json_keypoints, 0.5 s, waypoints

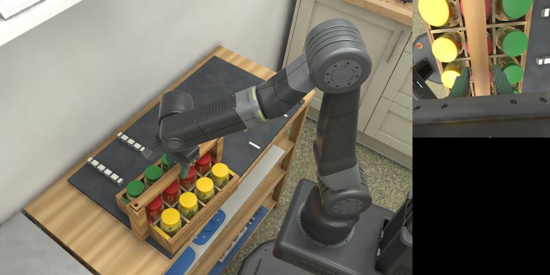R 472 117 159, 1 0 -100, 96 -28 1, 38. Base. Camera 158 679 1056, 25 -59 -77, -91 -42 3
{"arm": {"points": [471.1, 117.2, 279.4, 444.3, 125.4, 159.2, 500.1, 109.2, 159.7]}, "base": [0.0, 0.0, 0.000]}

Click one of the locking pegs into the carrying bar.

{"arm": {"points": [470.3, 114.9, 313.6, 445.0, 122.5, 193.4, 497.9, 107.2, 193.9]}, "base": [0.0, 0.1, 0.000]}
